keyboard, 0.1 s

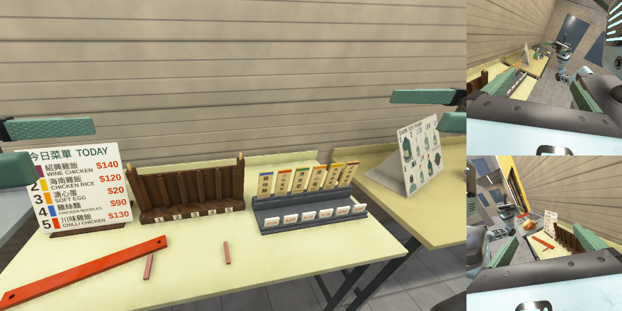R 253 74 235, -96 7 28, 28 2 96, 110. L -160 76 141, 94 7 34, 35 -16 -92, 110. Base. Head -15 33. Camera 1380, 0 54 84, 100 0 0

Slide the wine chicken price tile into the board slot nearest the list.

B 11 12 -1.3
